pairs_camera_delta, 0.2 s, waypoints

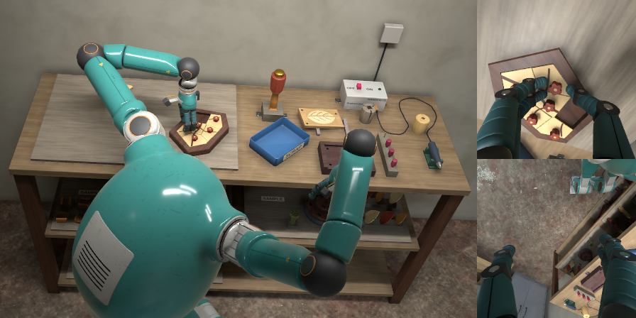R 246 129 1402, -9 68 72, -65 -59 48, 126, tips 0 -75 146, 12 74 147, -12 74 147. L -182 -123 1938, -10 70 71, -38 -69 62, 30, tips 0 24 146, 12 -23 147, -12 -23 147. Base. Camera 2190, 9 -69 -72

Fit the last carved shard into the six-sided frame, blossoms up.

L: position x=+0 y=-9 z=-9 grip=+1 thumb thumb_x=+0 thumb_y=+0 thumb_z=+0 index index_x=+0 index_y=+0 index_z=+0 middle middle_x=+0 middle_y=+0 middle_z=+0
